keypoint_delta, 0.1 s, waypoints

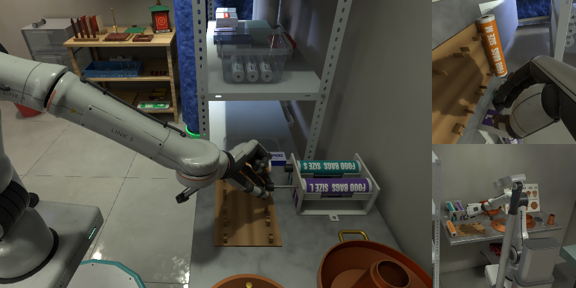R 124 560 562, 70 71 -1, 2 0 100, 22, tips 22 45 177, 34 88 178, 9 88 178, -14 57 93, -30 56 84. Base. Camera 653, -1 59 81, 100 1 0

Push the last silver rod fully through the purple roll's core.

R525496499495505498494505507t500501500i500500500r500500500l500500499 B500500500
